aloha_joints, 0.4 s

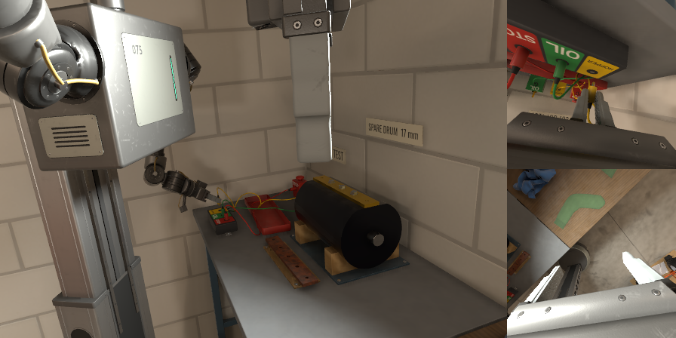R joints -34 136 37 105 -73 33 138, 476 -418 534, 0 0 -100, 0 -100 0, 110. L joints -58 49 -43 90 77 -18 -104, 12 596 90, 58 58 -57, -70 72 1, 14. Torso joints 938. Base. Camera 486 -688 577, -22 94 -26, 97 21 -9
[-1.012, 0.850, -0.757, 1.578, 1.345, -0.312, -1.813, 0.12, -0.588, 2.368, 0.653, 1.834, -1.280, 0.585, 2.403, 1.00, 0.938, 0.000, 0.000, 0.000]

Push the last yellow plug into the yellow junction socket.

[-0.971, 0.765, -0.695, 1.494, 1.281, -0.258, -1.826, 0.00, -0.589, 2.369, 0.654, 1.833, -1.280, 0.585, 2.403, 1.00, 0.938, 0.000, 0.000, 0.000]
